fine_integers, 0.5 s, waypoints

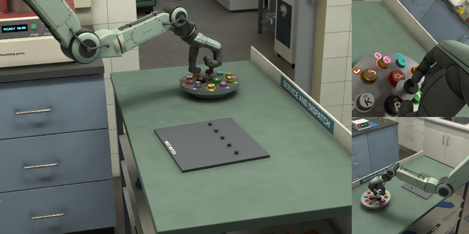R 728 209 964, 3 1 -100, 97 22 4, 21, tips 23 27 129, 23 83 130, 8 52 89, -13 48 80. Base. Camera 74 -1654 1640, 25 88 -39, 96 -29 -3
72783,20906,96359,19453,24414,457,2081,2273,2749,12923,2281,8256,12951,817,5224,8910,-1331,4848,7954,0,0,0

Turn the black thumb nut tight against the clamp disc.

72921,19149,95975,19479,24416,382,2393,2279,2736,12924,2181,8756,13151,818,5225,8922,-1330,4801,7927,0,0,0
